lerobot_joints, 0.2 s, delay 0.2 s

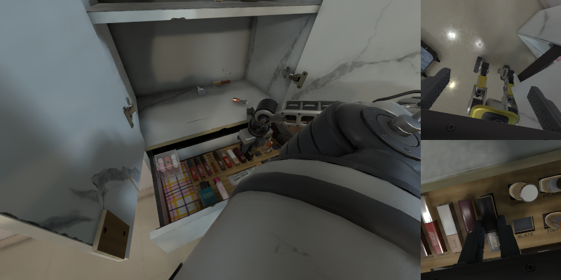R joints 106 119 -128 125 -118 67 -139, 234 -469 858, 16 -8 -98, -46 -89 0, 19. L joints 138 36 -101 89 -51 107 -119, 385 165 1270, 0 -2 -100, 9 -100 2, 110. Torso joints 438. Base. Head -50 45. Camera 92 -62 1314, 45 -54 -71, -77 -64 0
{"right_j1.pos": 105.7, "right_j2.pos": 119.2, "right_j3.pos": -128.2, "right_j4.pos": 125.4, "right_j5.pos": -117.7, "right_j6.pos": 67.3, "right_j7.pos": -139.0, "right_grip.pos": 18, "left_j1.pos": 138.0, "left_j2.pos": 36.4, "left_j3.pos": -100.7, "left_j4.pos": 89.4, "left_j5.pos": -50.5, "left_j6.pos": 107.5, "left_j7.pos": -119.1, "left_grip.pos": 100, "t1.pos": 438.3, "forward.pos": 0.0, "left.pos": 0.0, "turn_left.pos": 0.0, "pan.pos": -50.1, "tilt.pos": 45.0}

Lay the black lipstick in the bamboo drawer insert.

{"right_j1.pos": 103.4, "right_j2.pos": 117.7, "right_j3.pos": -128.2, "right_j4.pos": 124.9, "right_j5.pos": -118.1, "right_j6.pos": 64.9, "right_j7.pos": -137.5, "right_grip.pos": 15, "left_j1.pos": 137.9, "left_j2.pos": 36.4, "left_j3.pos": -100.7, "left_j4.pos": 89.4, "left_j5.pos": -50.5, "left_j6.pos": 107.5, "left_j7.pos": -119.1, "left_grip.pos": 100, "t1.pos": 438.5, "forward.pos": -0.1, "left.pos": 0.0, "turn_left.pos": 0.0, "pan.pos": -50.0, "tilt.pos": 45.0}
